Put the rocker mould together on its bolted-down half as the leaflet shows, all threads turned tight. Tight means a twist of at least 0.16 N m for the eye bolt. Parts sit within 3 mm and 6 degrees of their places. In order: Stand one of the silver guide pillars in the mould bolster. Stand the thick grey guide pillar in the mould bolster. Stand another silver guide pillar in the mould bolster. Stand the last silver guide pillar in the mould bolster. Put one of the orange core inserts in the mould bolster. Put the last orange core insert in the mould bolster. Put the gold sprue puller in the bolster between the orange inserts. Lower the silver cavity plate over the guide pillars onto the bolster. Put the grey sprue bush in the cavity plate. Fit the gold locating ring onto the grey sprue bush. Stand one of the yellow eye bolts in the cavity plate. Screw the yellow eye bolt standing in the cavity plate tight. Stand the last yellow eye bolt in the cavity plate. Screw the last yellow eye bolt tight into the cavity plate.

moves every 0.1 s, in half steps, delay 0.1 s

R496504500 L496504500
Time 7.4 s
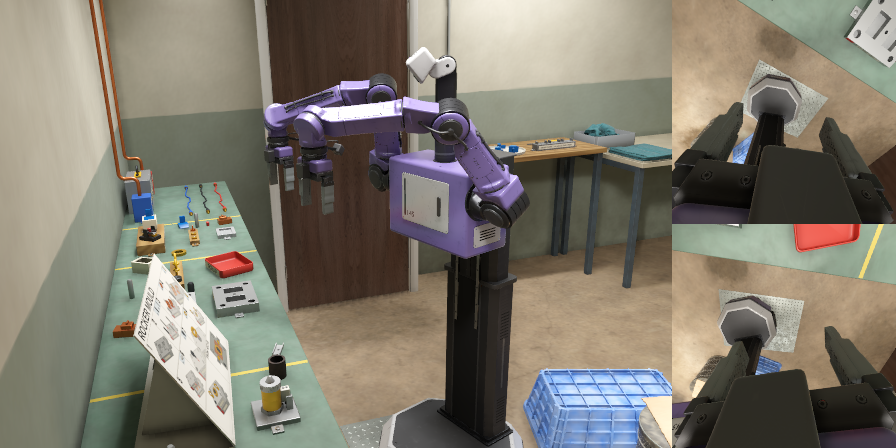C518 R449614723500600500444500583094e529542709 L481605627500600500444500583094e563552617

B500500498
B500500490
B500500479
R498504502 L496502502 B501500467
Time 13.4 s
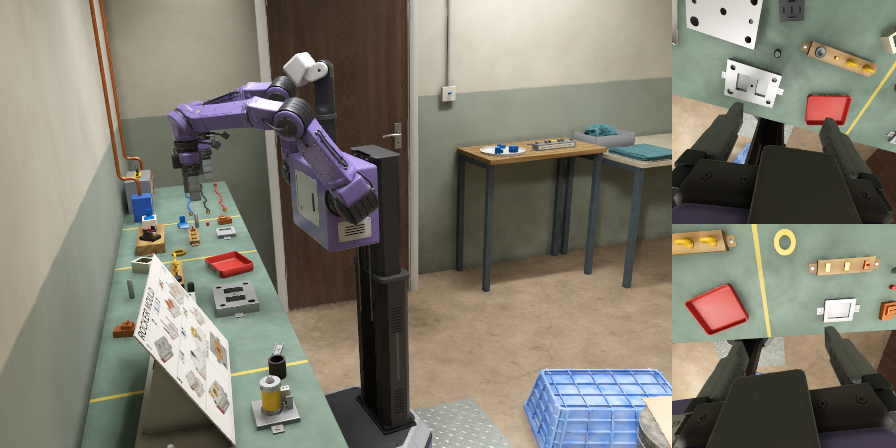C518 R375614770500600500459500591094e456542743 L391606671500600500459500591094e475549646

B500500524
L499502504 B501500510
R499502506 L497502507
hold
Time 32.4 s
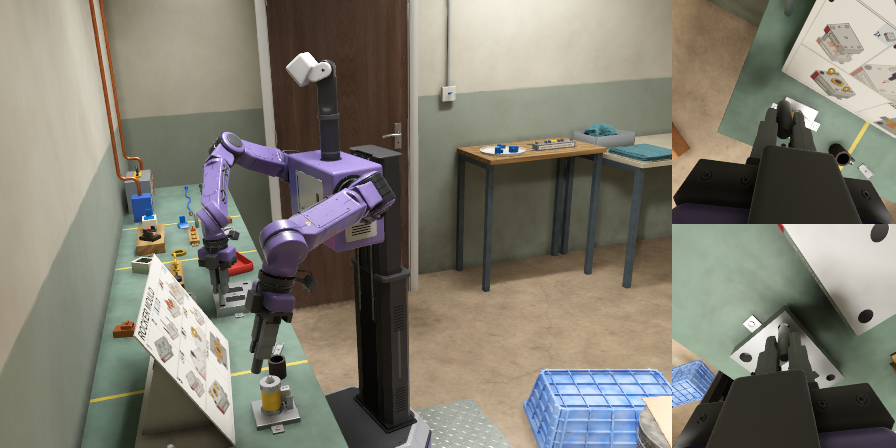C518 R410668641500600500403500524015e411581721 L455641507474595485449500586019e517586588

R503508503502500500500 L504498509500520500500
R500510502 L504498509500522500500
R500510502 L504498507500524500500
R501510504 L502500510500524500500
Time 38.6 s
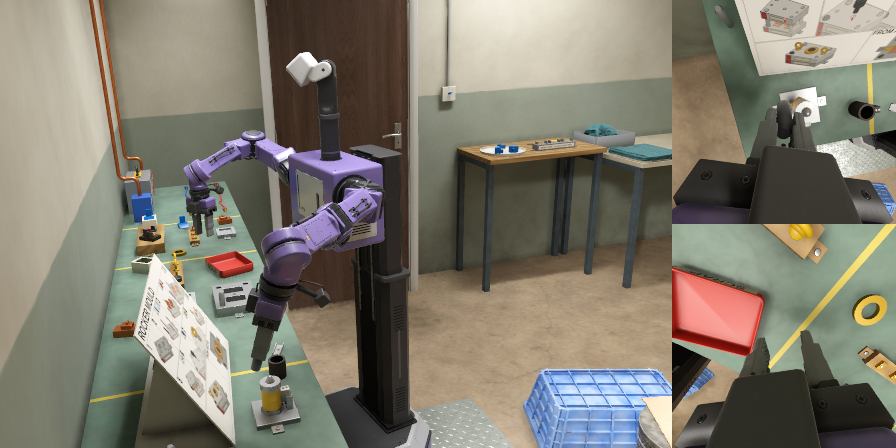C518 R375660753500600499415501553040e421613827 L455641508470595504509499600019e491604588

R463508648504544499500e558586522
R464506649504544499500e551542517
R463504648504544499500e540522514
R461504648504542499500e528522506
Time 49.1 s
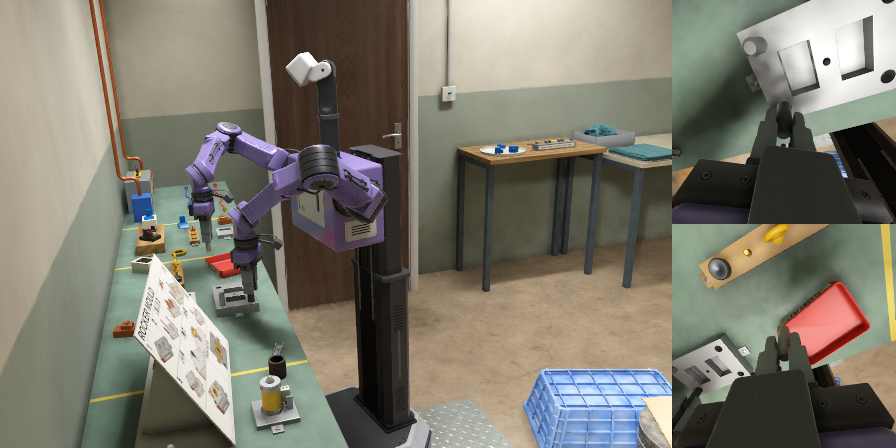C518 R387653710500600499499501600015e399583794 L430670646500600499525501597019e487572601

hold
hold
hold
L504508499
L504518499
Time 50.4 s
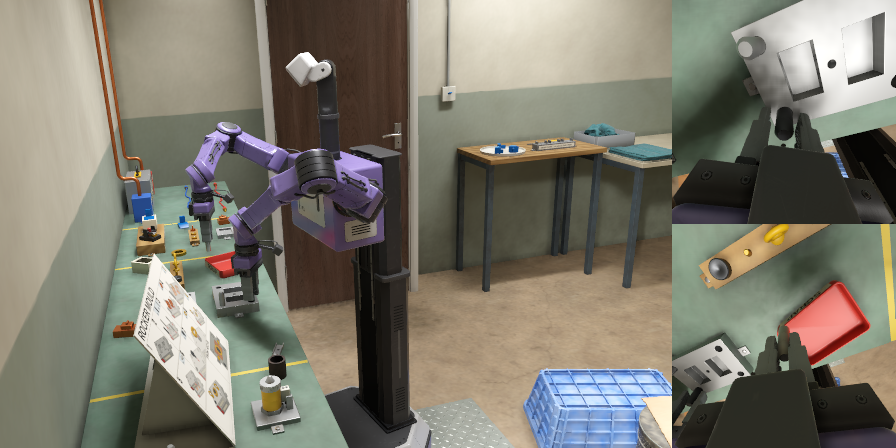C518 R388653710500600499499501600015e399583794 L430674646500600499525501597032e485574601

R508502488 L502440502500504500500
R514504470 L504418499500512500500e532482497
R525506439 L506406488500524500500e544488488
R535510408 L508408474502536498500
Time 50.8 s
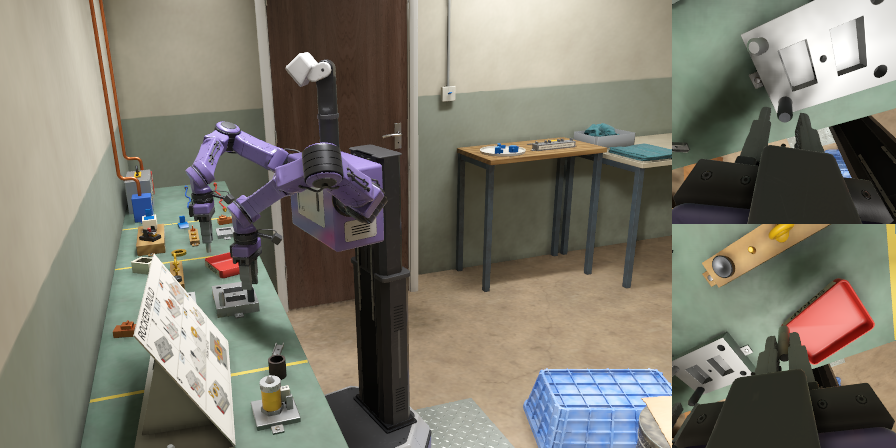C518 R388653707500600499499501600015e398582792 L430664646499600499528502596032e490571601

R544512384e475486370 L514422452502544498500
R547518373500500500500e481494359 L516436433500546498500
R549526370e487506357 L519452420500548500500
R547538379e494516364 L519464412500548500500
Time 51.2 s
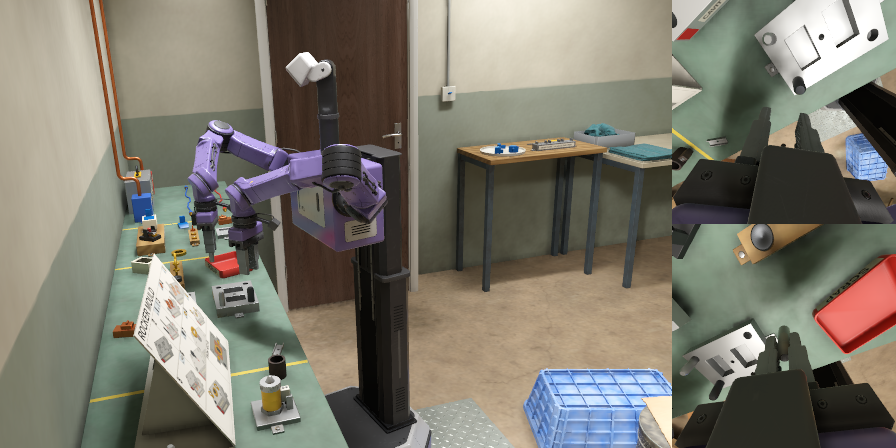C518 R396656686500600501499499600015e395578768 L432650636500600499554501584032e504572595

R537552408e494530391 L521480409500546498500
R526560441 L521490411500542498500
R512554473 L518496426498534498500
R506544490 L513498446498524500500
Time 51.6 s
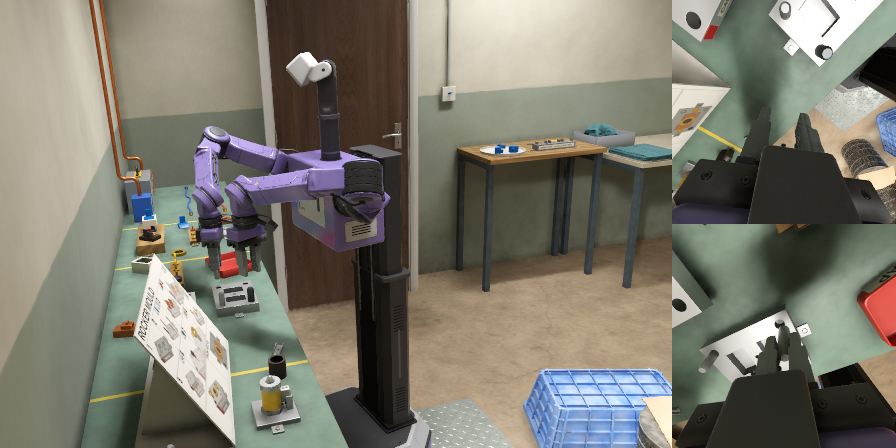C518 R401665673500600500499500600015e394582753 L435647621500600500573500568032e514580590

R502526500 L508500470498514500500
hold
hold
hold
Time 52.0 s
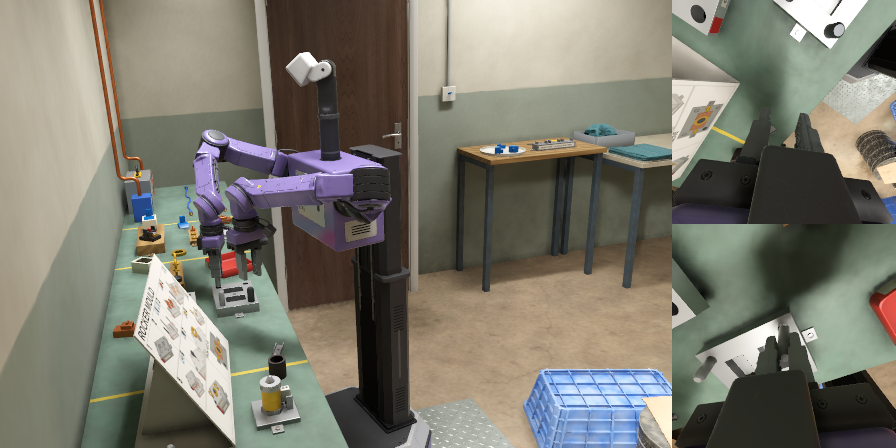C518 R401668673500600500499500600015e394583752 L435647617500600500577500563032e516582589

hold
R500502502
R502504502
R502506502
R502508502
R502510502
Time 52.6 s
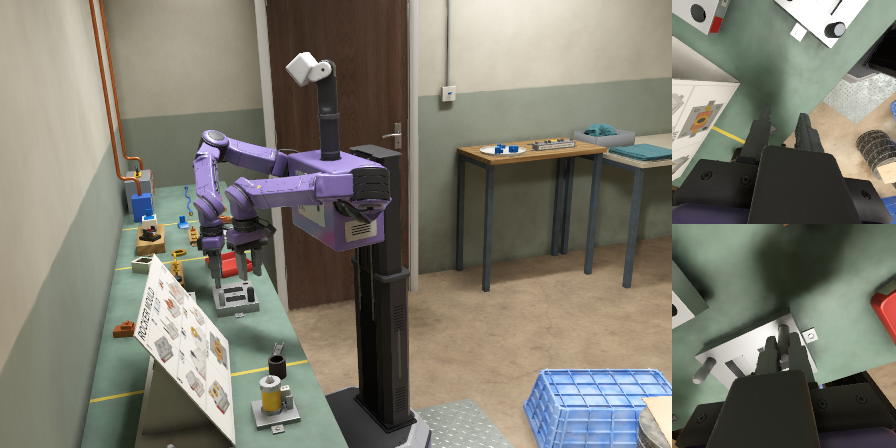C518 R401669673500600500499500600015e394583752 L435647617500600499577500563032e516581589

R502510502
hold
hold
hold
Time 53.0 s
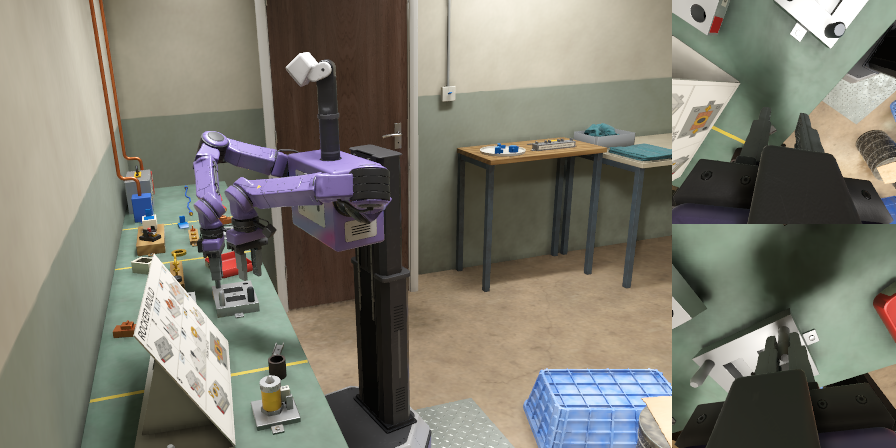C518 R401670672500600500499500600015e394584752 L435647617500600499577500563032e516581589

R500508502
R500516502
R500524502e492526493
R502524502500500500513
R502518502
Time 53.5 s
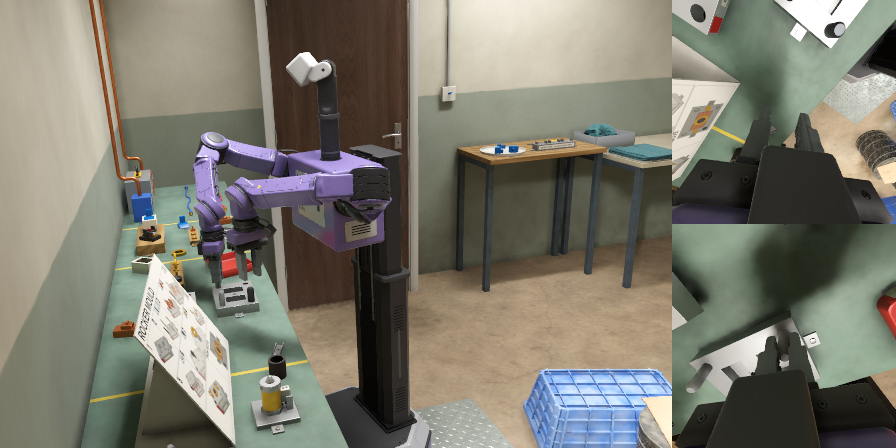C518 R401673672500600500499500600028e393586751 L435647617500600499577501563032e516582589

hold
hold
R503500503
R503486503
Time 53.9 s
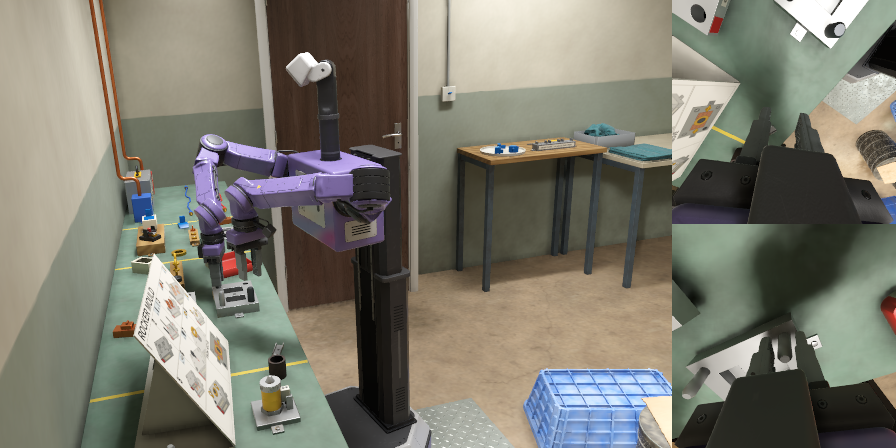C518 R401674672500600500499500600028e393587751 L435647617500600499577501563032e516582589

R502468502
R503434503
R508404507500498500500e512462518
R524386517500496500500e515454529
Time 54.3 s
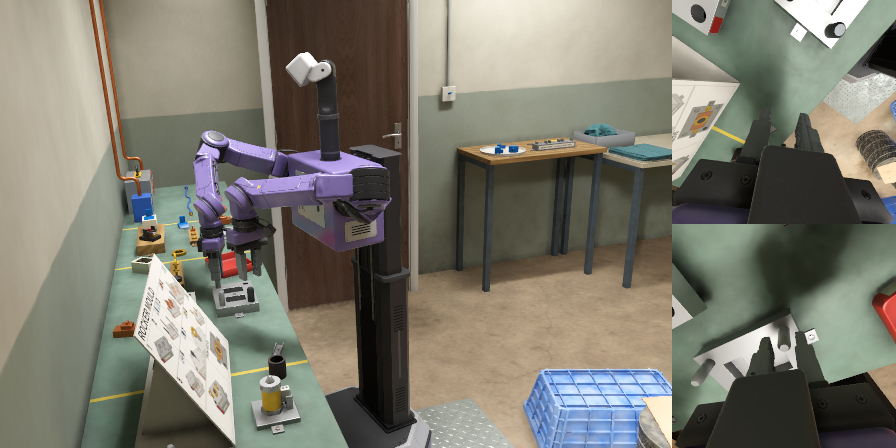C518 R401667673500600500499500600028e394584752 L435647617500600499577500563032e516582589

R548388530e518450537
R572410547500494500500e519452541
R584438557e519460539
R577466552502496500500e513474530
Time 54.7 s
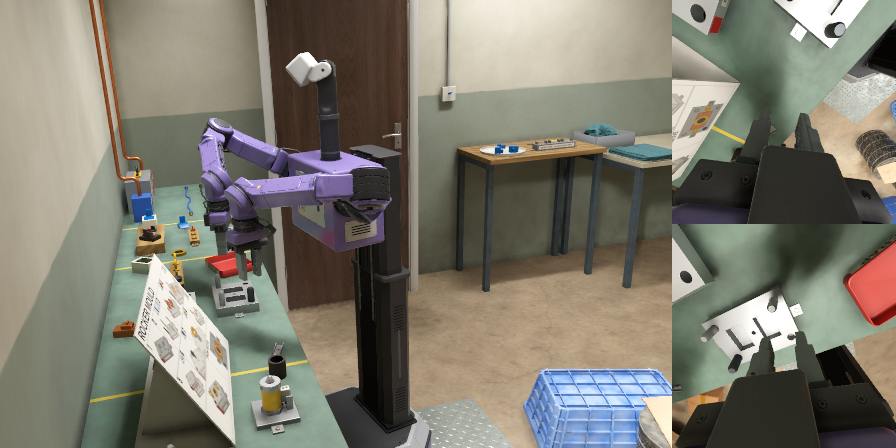C518 R410648679500600499496501600028e398572761 L435647617500600499577500563032e516582589

R558486540
R534498523502498500500
R517502511
hold
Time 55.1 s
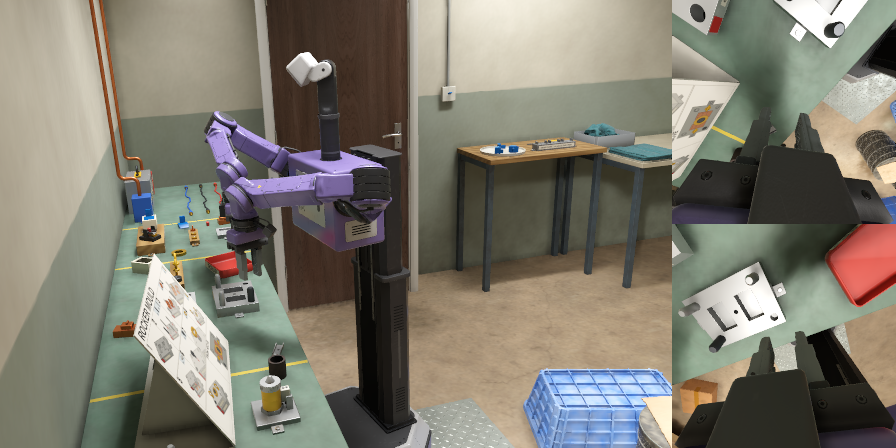C518 R418647684500600500495500600028e400570764 L435647617500600499577500564032e516582589

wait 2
B500500502
B500500508
B500500519
B500500530
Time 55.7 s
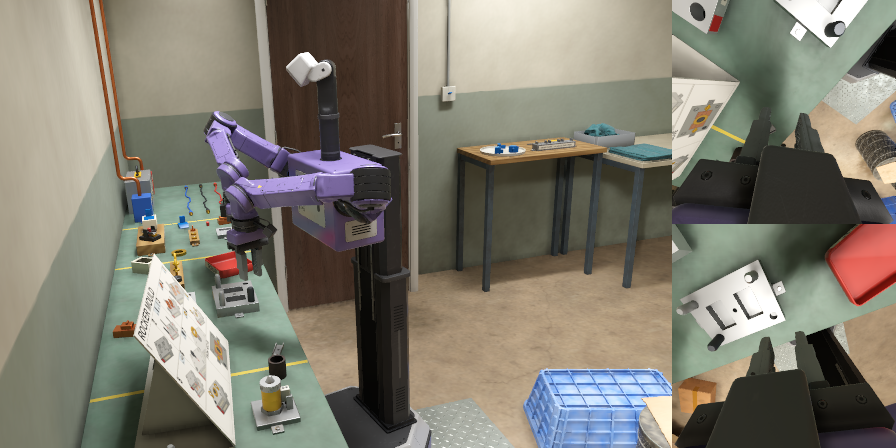C518 R418647683500600500493500600028e399570761 L437647616500600499576501565032e519581590

L504502499 B500500541
B499500552
B498500560
L510500503 B499500565
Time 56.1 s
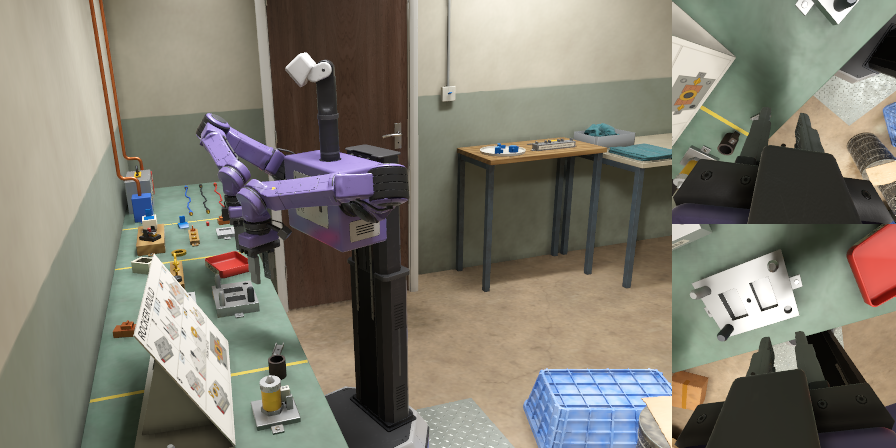C518 R422647672500600500481500598028e394569747 L449647608500600499568500573032e537582593

R508500504 B500501569
B499501574
B499501579
B500501582
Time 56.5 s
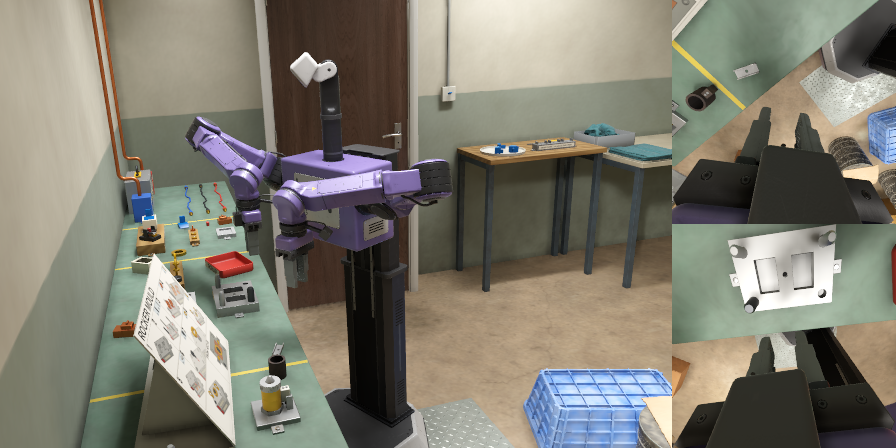C518 R433646659500600500464500593028e391569729 L470646601500600499554501584032e556582600

R506500503 L506500501500498500500 B499501585
B499501584
B499501582
B499501583
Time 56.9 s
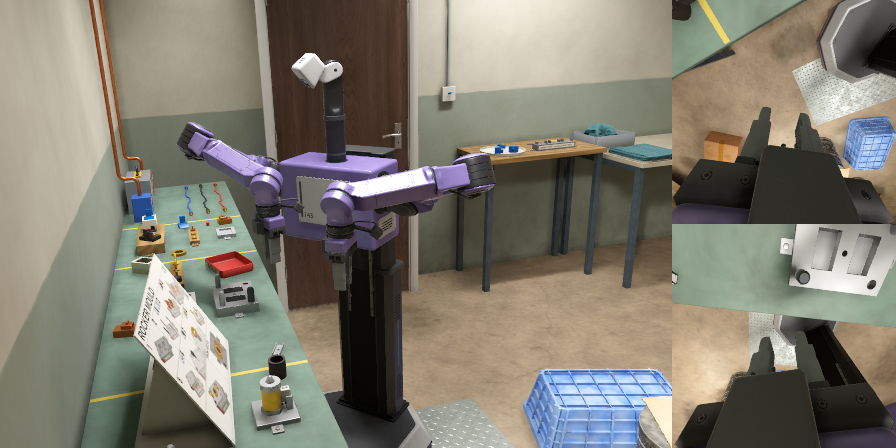C518 R452646642500600500440500580028e393569695 L503647596500600499529501596032e589582621

B499501577
B499501572
B499501568
B500501561
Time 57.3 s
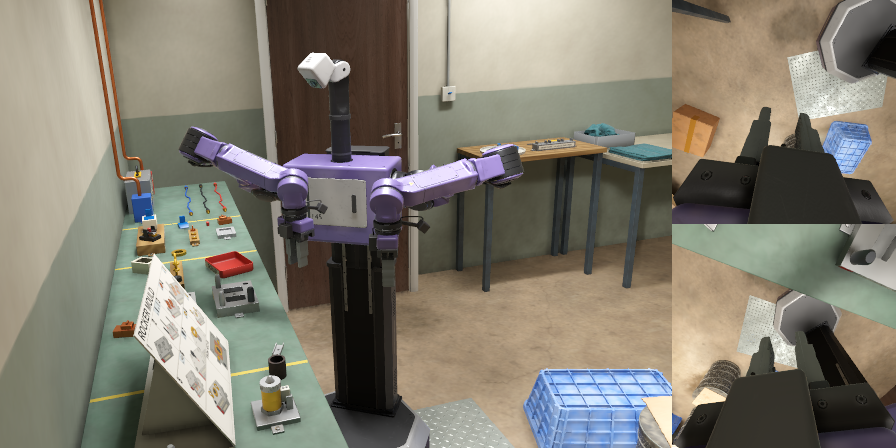C518 R468647634500600500426500567028e398569677 L527647598500600500509500600032e604582636

B499501553
B499501544
R525504489 L525512489 B500501534
B500501524
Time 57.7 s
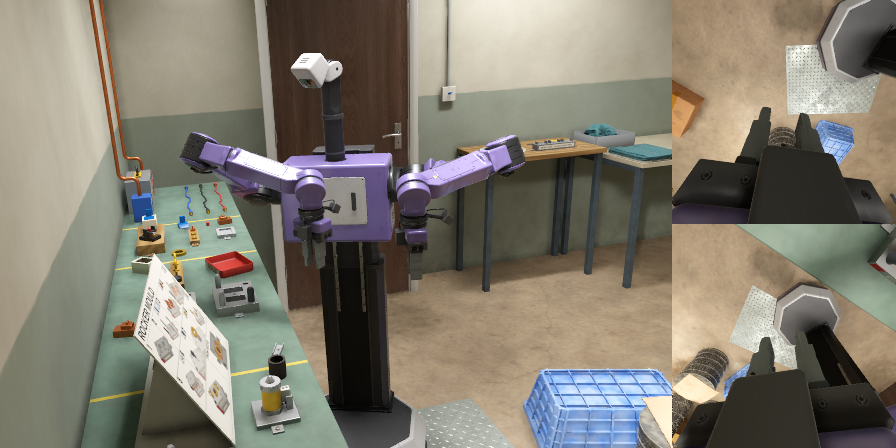C518 R482647630500600500415500553028e412570656 L547646605501600499492501600032e619584657

L497500497500502500500 B500501512
R482500502 B501501504
B508501500
B520501499
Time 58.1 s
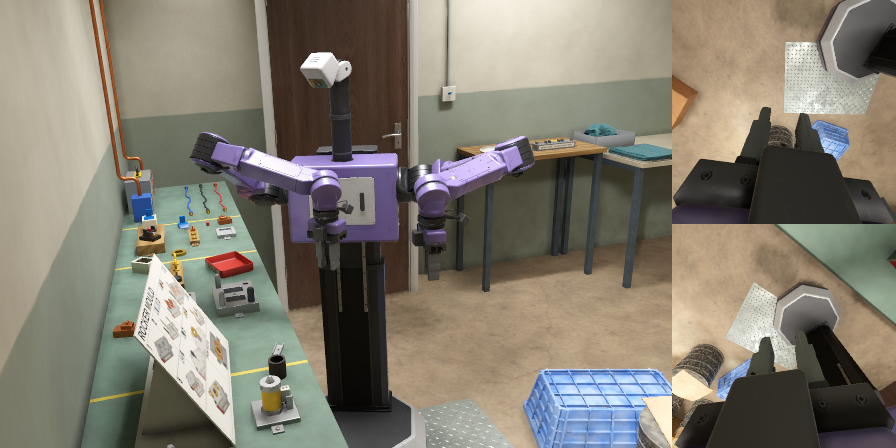C518 R485647628500600500413500550028e413570652 L550646606501600500489500599032e620583658

L514508494 B533501494
B545500486
B554499486
B561499486
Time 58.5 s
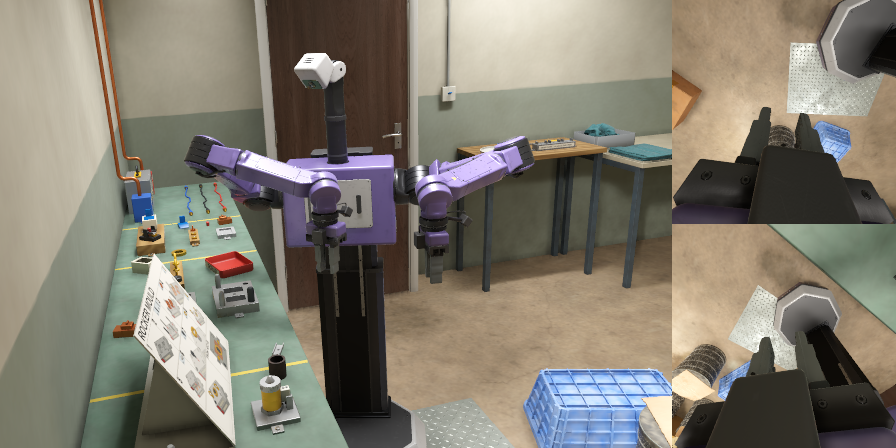C518 R487646617500600500412500548028e414569640 L553647595500600499487501599032e620584649

B564498488
B566498489
B566498491
B564497493
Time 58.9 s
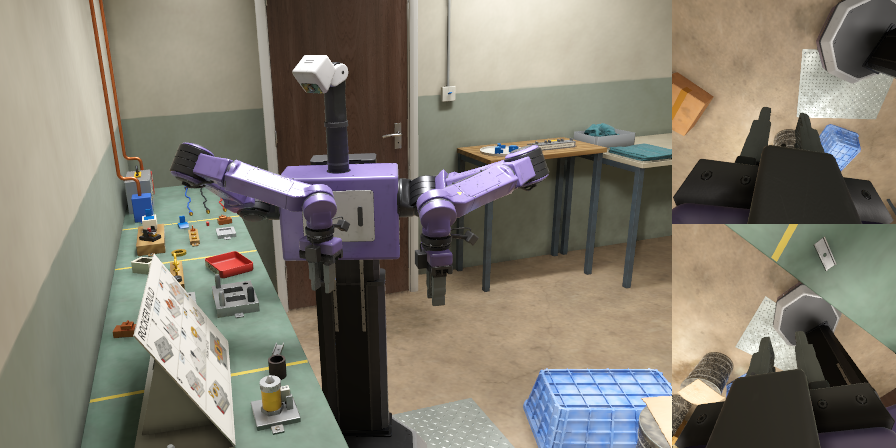C518 R483647588500600500413500550028e408569615 L549647566500600500488500599032e616583620

B558497494
B550497496
B540498499
B529498502
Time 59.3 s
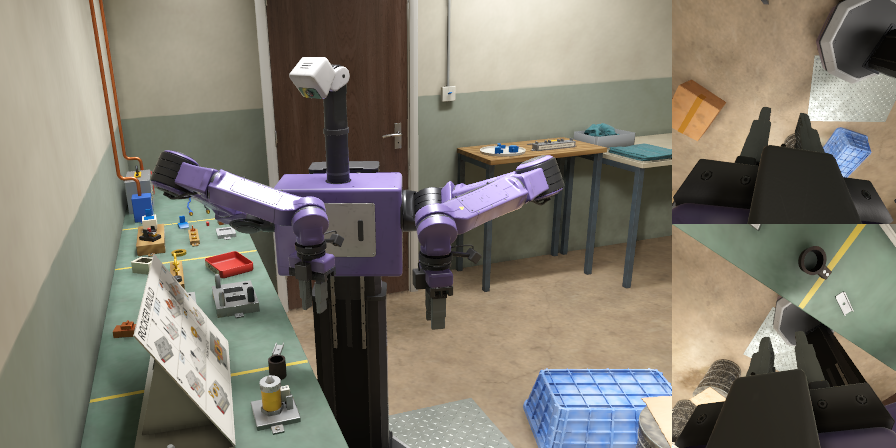C518 R478647563500600500414500551028e402569594 L543647541501600500490500600032e612581593

B518498502
R506502503 B506498501
B499498496
B498498484
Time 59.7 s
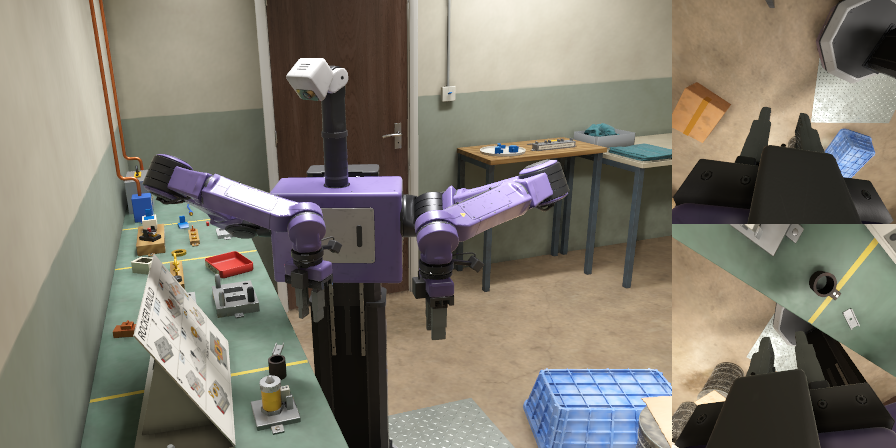C518 R478647555500600501414500551028e401569585 L543647532500600500490500600032e610581585

B500498471
R498504496 B501498460
L500504497 B502498451
B501498446
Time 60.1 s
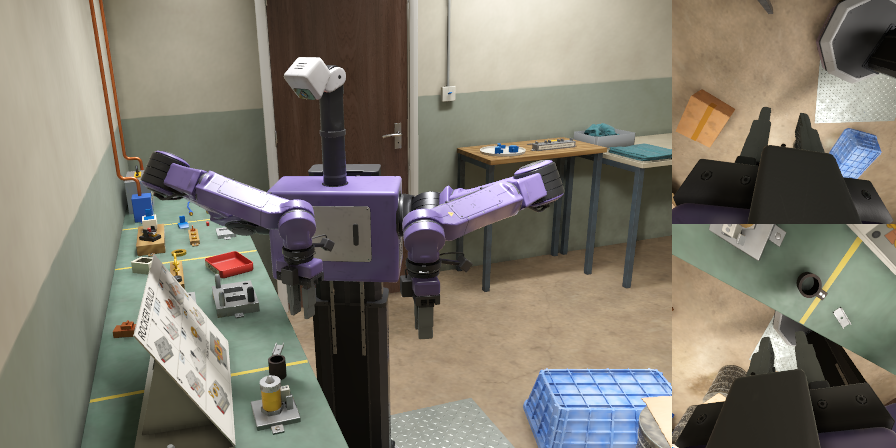C518 R469647558500600500419500559028e395569596 L532647529500600500499500600032e603581572

L498498506 B499498440
R498500506 B498498433
B500497424
L502502505 B500497420
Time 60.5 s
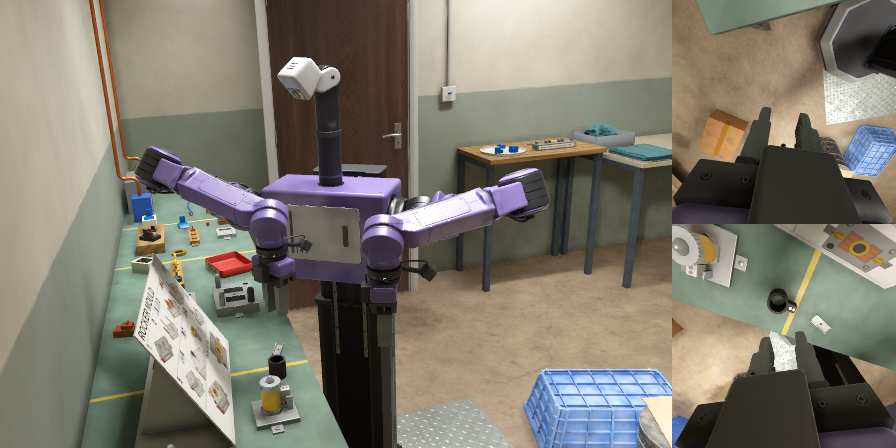C518 R453647564500600500431500573028e387569617 L509647524500600500518500598032e586581553

B499497421
B500497417
B500497418
B499497421
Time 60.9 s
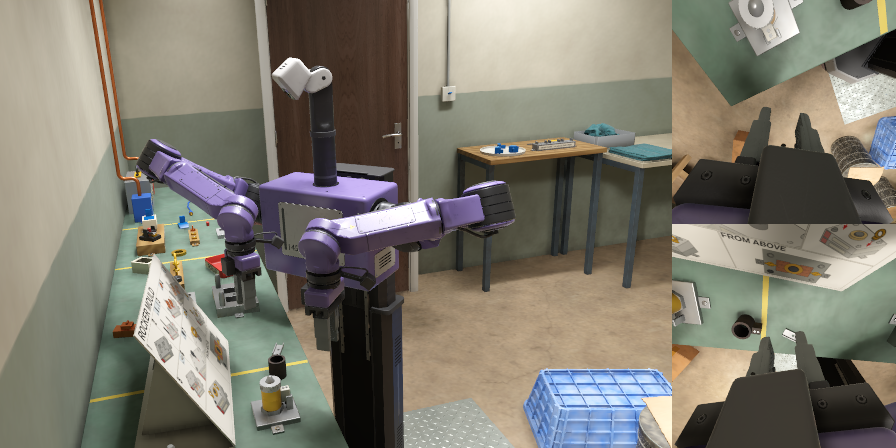C518 R434646577500600500451500587028e383569644 L480646525500600499541500591032e561581533

B499497422
B499497426
B499497430
L504500502 B498497440
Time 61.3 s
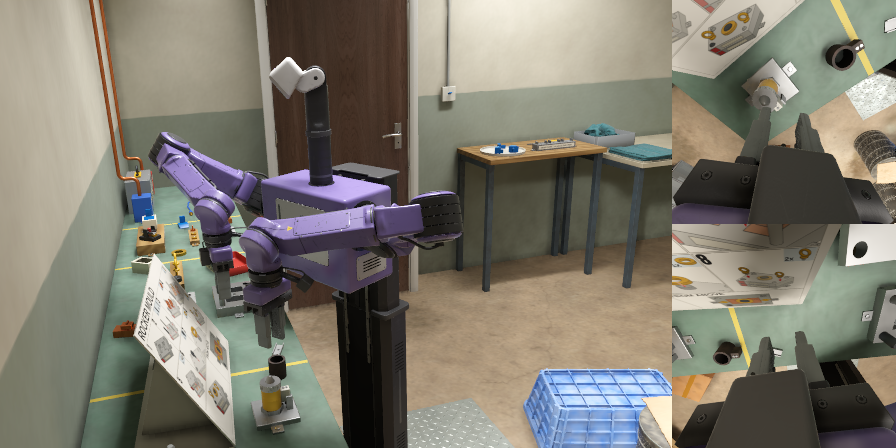C518 R420647592500600500472500596028e385569668 L452647531500600500561500579032e534581522

B498497445
B498496452
B497496461
R500504498 L502502498 B497496469
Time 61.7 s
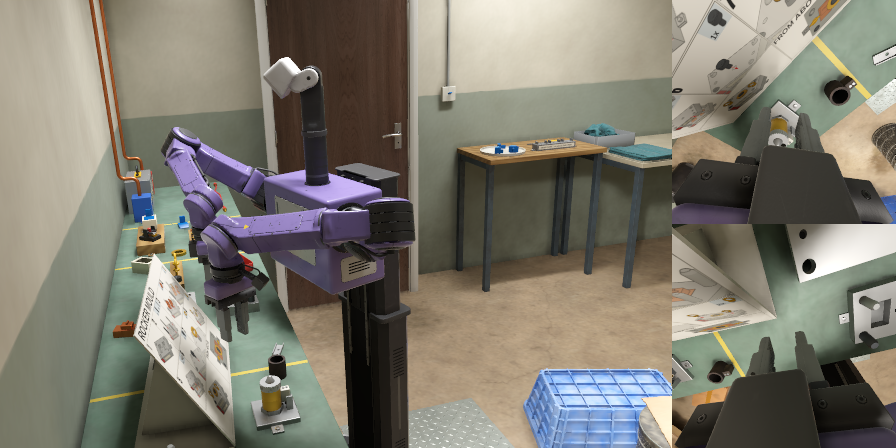C518 R413646603500600500485500599028e388569681 L437647538500600499571500570032e519581518

B498496478
L508500501 B498496490
R510498500 L513498502
hold
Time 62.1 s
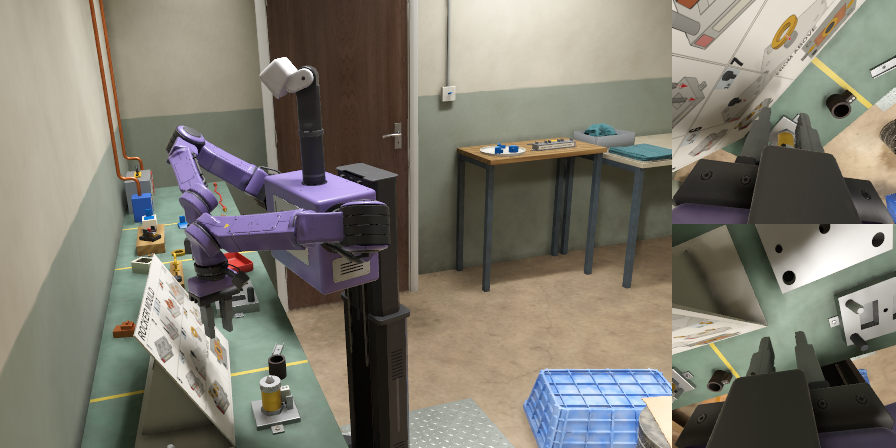C518 R410647609500600500492500600028e391569688 L429647542500600499576500565032e512581516

hold
R500502500
hold
hold
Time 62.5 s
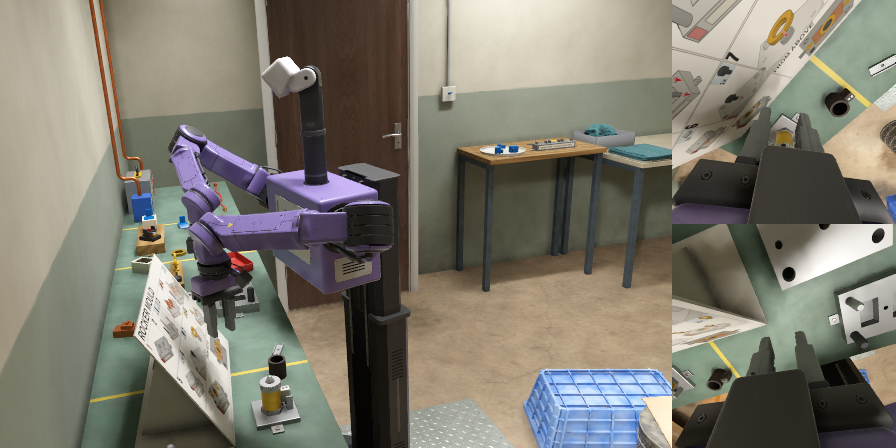C518 R410647608500600500492500600028e391569688 L430647542500600500576500565032e512582516

hold
hold
hold
R489506504500500500522 L513504491500502500508 B500500500
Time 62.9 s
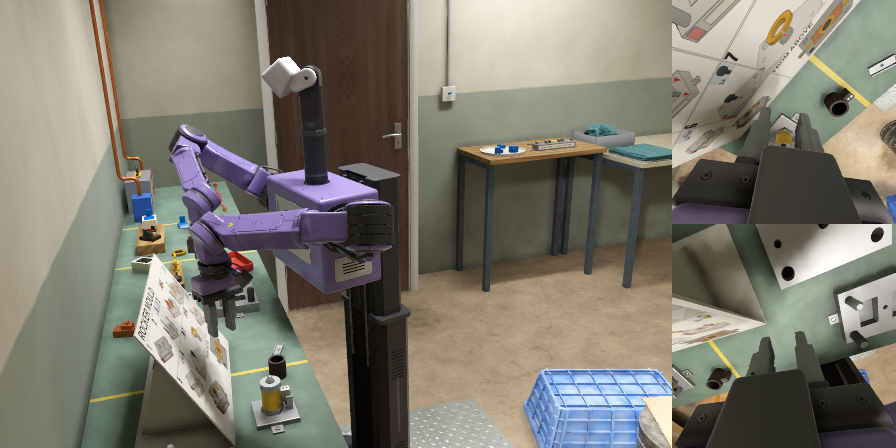C518 R411646608500600500492500600028e391569688 L430647542500600499576500565032e513582516

R474510505 L527504481502504502500
R447518508 L551508457505508503500
R423524511e475540517 L571510435507510505500
R401530513e469550520 L588516418507514507500
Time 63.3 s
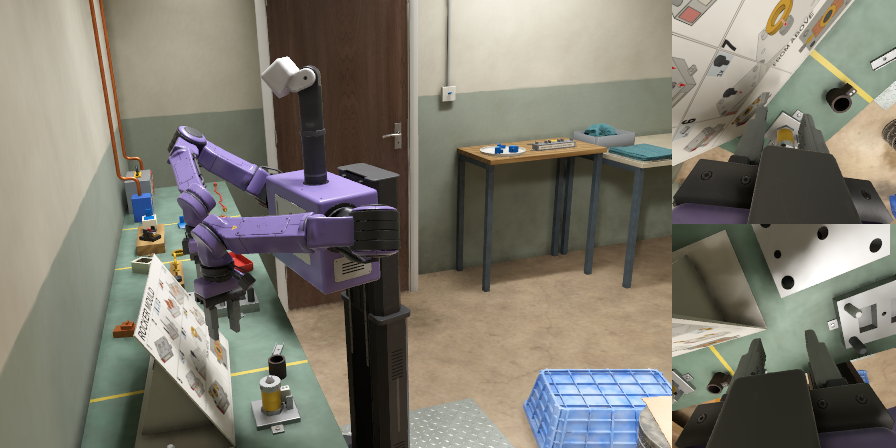C518 R405648609500600500492500600050e389571691 L434647538499600501577500563040e522589515

R389536516e469556520 L594518408507516507500
R381538517e472554516 L593520402509516506500
R379538519500502502500e475554509 L588520397509516504500
R378538520 L579522391509516504500
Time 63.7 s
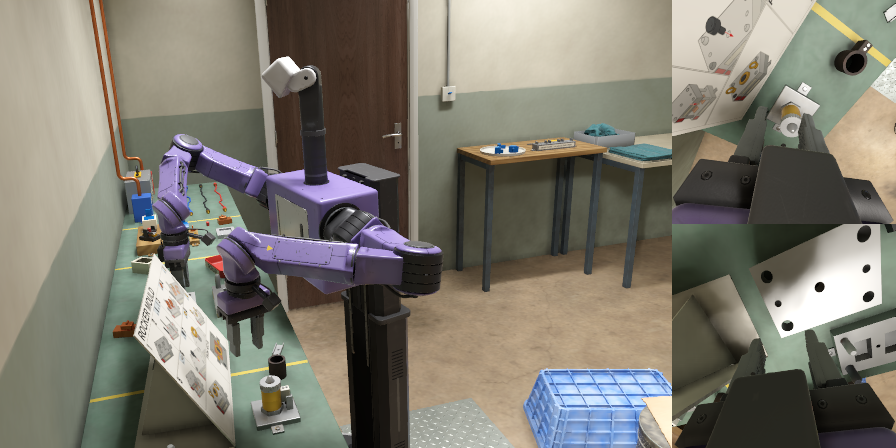C518 R386654611501600500492500600050e385579695 L449650522494600507583501556040e540611517

R379538517 L565524385509518504500
R379540518 L538526381511518504500
R381542517e480554481 L503526381511518504500
R391548515 L459524396511516504500
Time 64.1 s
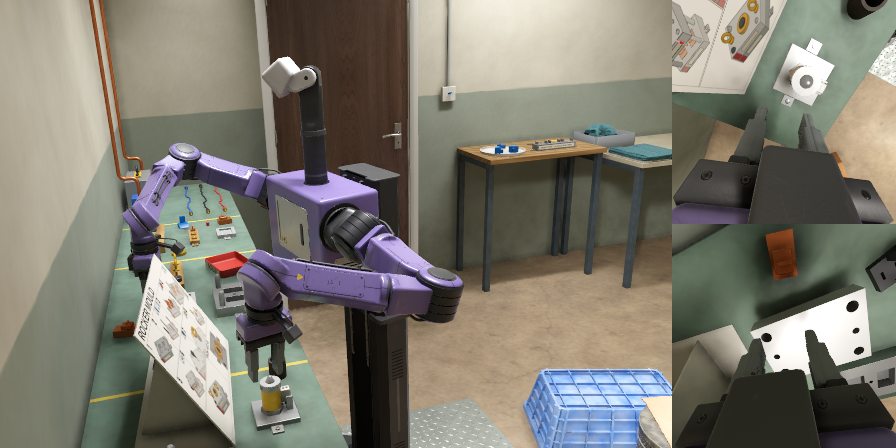C518 R365660614500600500493500600050e382586697 L457654503492599514588500548040e543618519

R405554515 L422520411509516504500
R437550510 L395516431507516505500
R467542507 L379512444505516507500e322384476
R491526504 L371512456505516507500e306430487
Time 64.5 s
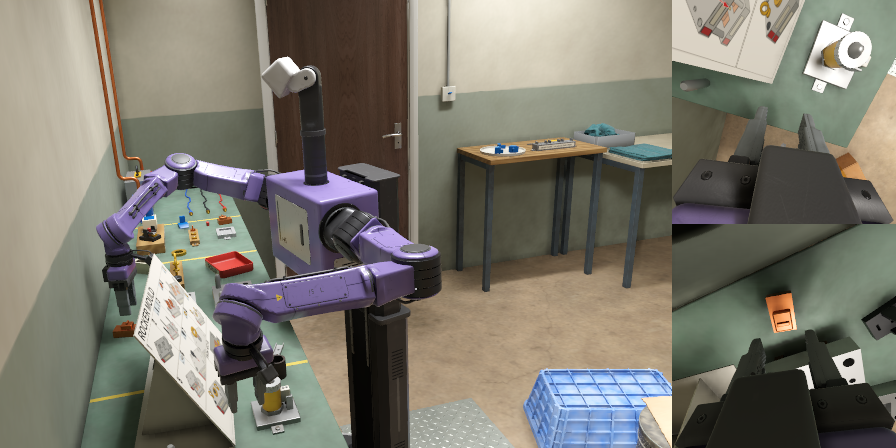C518 R350669616500600500493500600050e380592695 L445658488493597522592498539040e525596514

L370514462507516507500
L378518471509514506500
L394520478509514506500
L425524490
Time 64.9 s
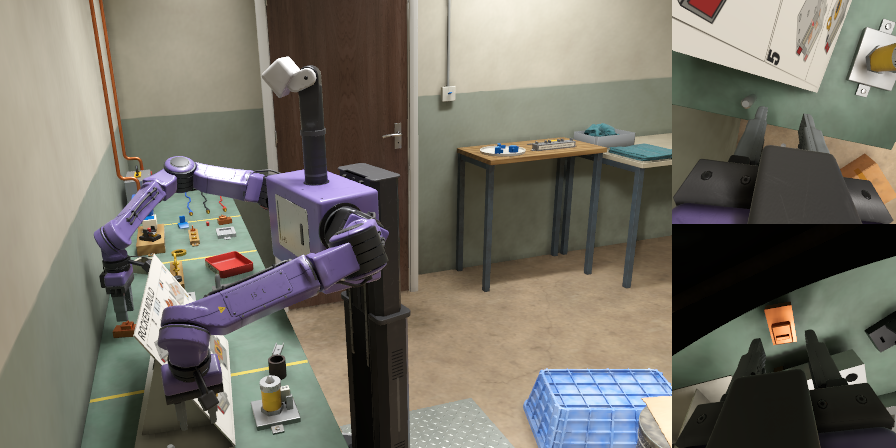C518 R349671617500600500492500600050e380593695 L424660481493596528595498531040e498593514

R504500501 L459524498503506506500
L484518503
L499510504
hold
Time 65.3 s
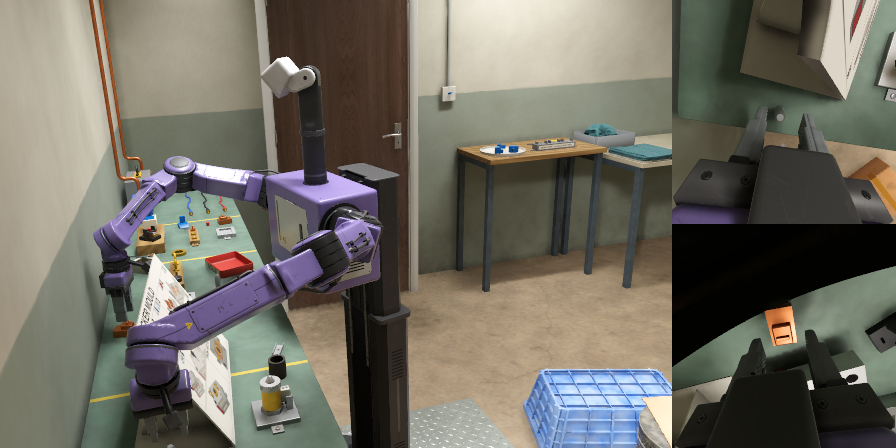C518 R349671616500600500493500600050e380593695 L416663479492595531596500527040e490596515

hold
hold
hold
R504508501500502500500 L507510503
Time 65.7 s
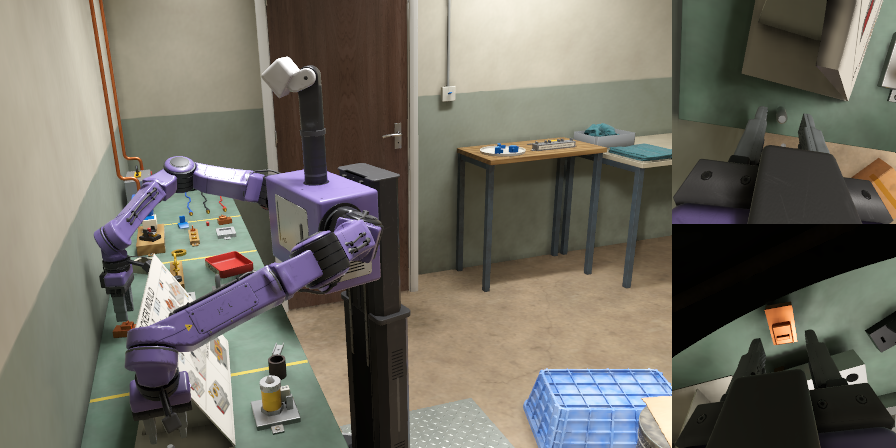C518 R349671616500600500493500600050e380593695 L416664479491595531596500527040e490596515

R504518499 L507524503
R504532499 L505544503
R502540500e493534475 L505556503
R502538502 L507554503498500498500
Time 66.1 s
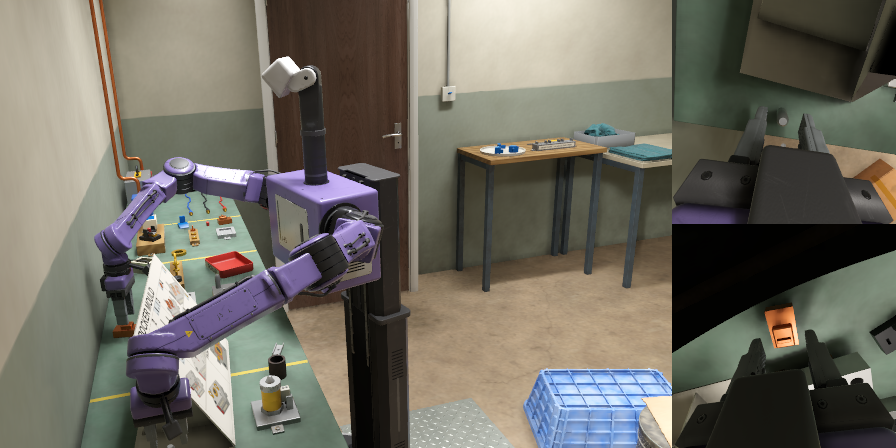C518 R350675616500600500493500600050e380594694 L415669479491595531596500527040e488598515

R504530501 L507540505
R503518504 L507522505
hold
hold
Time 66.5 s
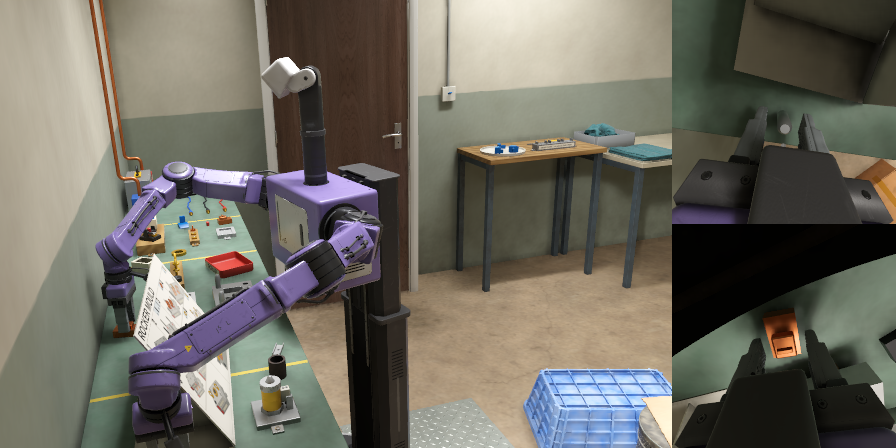C518 R350679616500600500493500600050e379597693 L416675479492595530596500527040e487601515

R504500501500500500460 L507500505500500500460
R504500501500500500460
R504500501500500500460
R502500502500500500490
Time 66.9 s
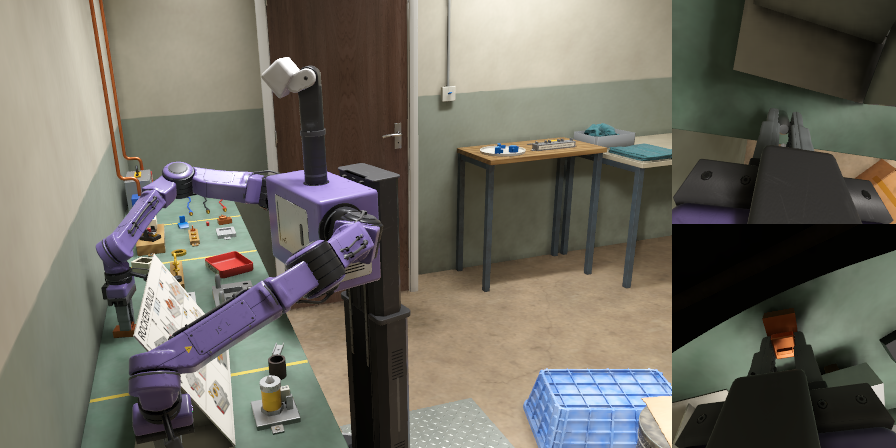C518 R350679616500600500493500600025e379597693 L415675479492595530596500527015e487601515

R502500502500500500490
R502500502500500500490
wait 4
R502486502 L507486505
R502470502500498500500 L507468505
R502442502500488500500 L511440504
R505420503500476500500e503486495 L519416504
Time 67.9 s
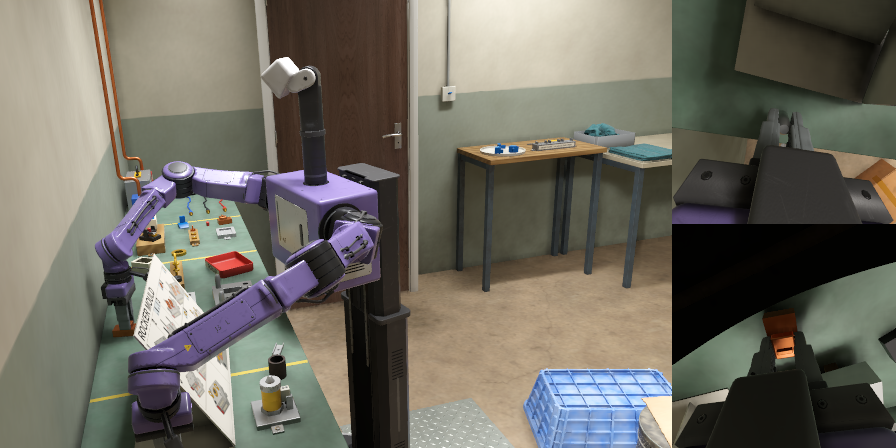C518 R349677616501600500493500600026e380595693 L415672479492595530596500527015e488599515

R507404505498464500500 L541400500
R507404505498458500500 L561400498500498500500
R505408505500456502500 L571426496
R505410505500454502500 L573458496
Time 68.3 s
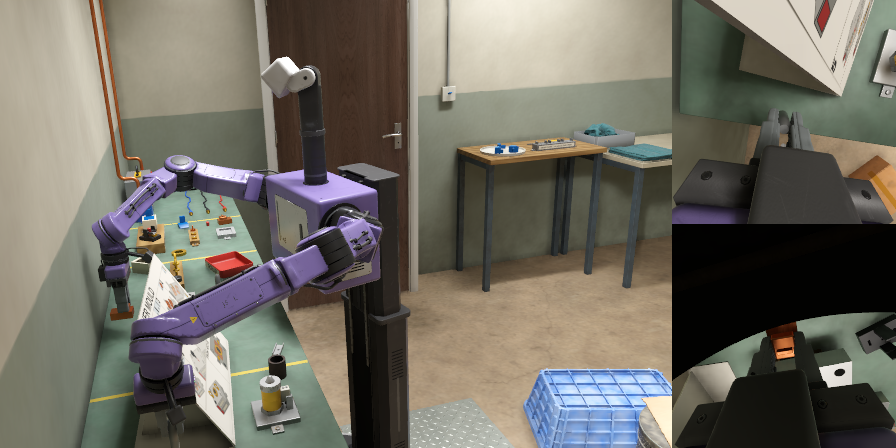C518 R350662616501600499473501596026e381590696 L421656479491595530596500527015e497591514

R505410505500454502500e504486489 L571484498
R505410507500454500500 L571496509
R508412509500454500500 L577498538e568514495
R509412513500454500500 L579498572500498500500
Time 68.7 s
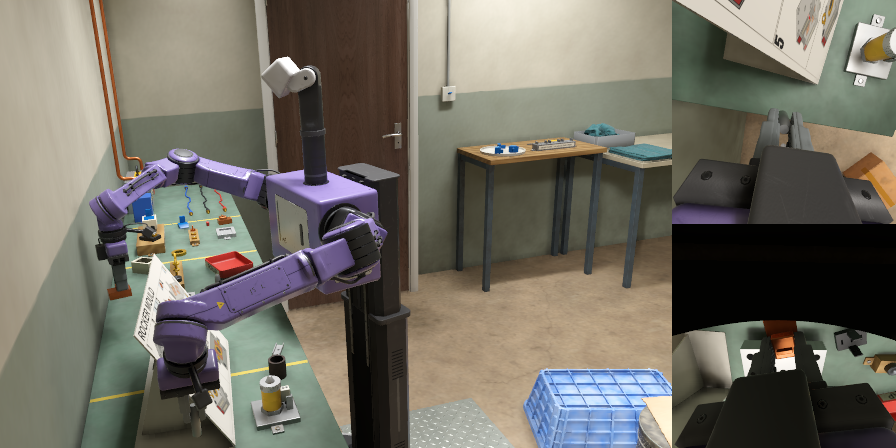C518 R350647617500600500448500586026e383586698 L431653478491595530596500528015e510591513

R511412512500454500500 L571500600
R511412514500454502500 L554500612
R511412516500454500500e505484485 L537500597
R512414518500454500500e504488487 L522500571
